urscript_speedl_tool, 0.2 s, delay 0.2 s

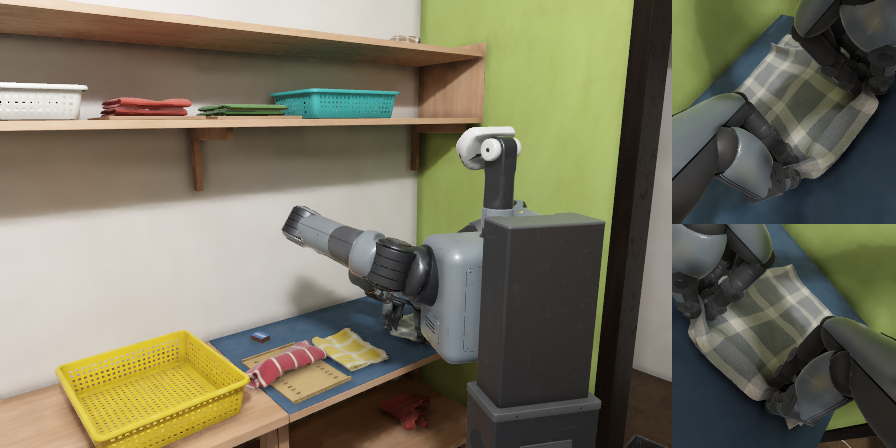R 260 645 1389, -1 100 2, 51 -1 86, 4, tips 17 30 125, 24 50 125, 6 51 125, -13 47 121. L 177 646 1475, 1 100 0, -88 1 -48, 0, tips 17 -33 124, 24 -49 124, 6 -51 124, -13 -48 121. Base. Camera 663, 0 20 98, 100 2 0

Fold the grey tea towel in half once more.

speedl(in_tool([0.000, 0.000, 0.000, 0.00, 0.00, 0.00]), a=5) # right
rq_move(255) # right
set_thumb([0.005, 0.019, -0.011]) # right
set_index([0.000, -0.014, -0.005]) # right
set_middle([0.000, 0.000, 0.000]) # right
set_ring([0.000, 0.000, 0.000]) # right
speedl(in_tool([0.000, 0.000, 0.000, 0.00, 0.00, 0.00]), a=5) # left
rq_move(254) # left
set_thumb([0.005, -0.006, 0.000]) # left
set_index([0.000, 0.005, 0.000]) # left
set_middle([0.000, 0.009, -0.004]) # left
set_ring([0.000, 0.000, 0.000]) # left
set_base([0.000, 0.000, 0.00])
